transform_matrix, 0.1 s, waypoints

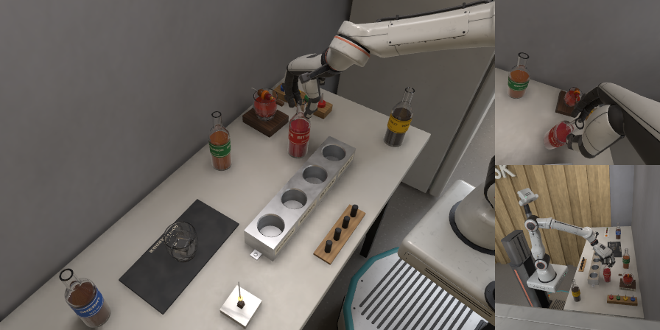R 592 109 184, 0 0 -100, 97 -25 0, 39, tips 21 36 177, 34 97 178, 9 97 178, -14 57 94, -31 56 84. Base. Camera 54 809 916, 50 -45 -74, -69 -72 -3
matrix: 0.251 0.968 0.000 0.592 0.968 -0.251 -0.003 0.109 -0.003 0.000 -1.000 0.184; gripper: 0.039; thumb: 0.021 0.036 0.177; index: 0.034 0.097 0.178; middle: 0.009 0.097 0.178; ring: -0.014 0.057 0.094; little: -0.031 0.056 0.084
base: 0.000 0.000 0.000

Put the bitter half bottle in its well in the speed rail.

matrix: 0.242 0.970 -0.001 0.592 0.970 -0.242 -0.006 0.109 -0.006 0.000 -1.000 0.184; little: -0.030 0.056 0.084
